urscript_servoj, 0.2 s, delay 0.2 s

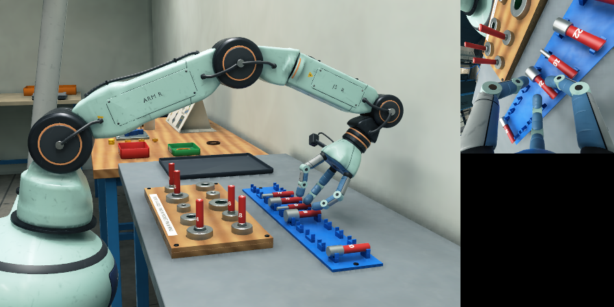R joints 4 52 53 -3 107 -5, 476 -54 47, -67 -1 -75, 75 0 -67, 32, tips 0 -24 146, 20 12 147, -21 12 147. Torso joints 243. Base. Camera 7 -1081 380, 27 94 -20, 96 -27 0
servoj([0.0766, 0.9055, 0.9241, -0.0566, 1.8747, -0.0833])
rq_move(198)
set_thumb([0.000, -0.024, 0.146])
set_index([0.020, 0.012, 0.147])
set_middle([-0.021, 0.012, 0.147])
set_torso([0.243])
set_base([0.000, 0.000, 0.0000])

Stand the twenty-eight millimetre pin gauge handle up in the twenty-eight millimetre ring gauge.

servoj([0.0770, 0.9232, 0.8937, -0.0565, 1.8936, -0.0853])
set_thumb([0.000, -0.024, 0.147])
set_index([0.020, 0.011, 0.146])
set_middle([-0.020, 0.012, 0.147])
